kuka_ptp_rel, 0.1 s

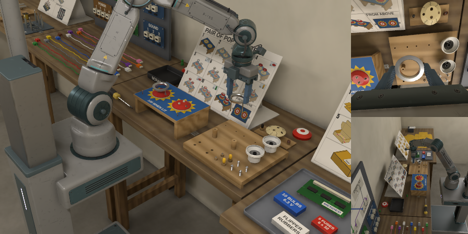R joints -7 28 -50 98 23 66 -49, 483 -252 158, -1 0 -100, -1 -100 0, 64. Torso joints 511. Base. Camera -474 -1009 821, 56 63 -53, 75 -66 1

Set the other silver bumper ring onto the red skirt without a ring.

PTP_REL {A1 -3.68, A2 -2.89, A3 -0.61, A4 3.38, A5 -1.75, A6 -1.42, A7 2.89}
GRIP(60.1)
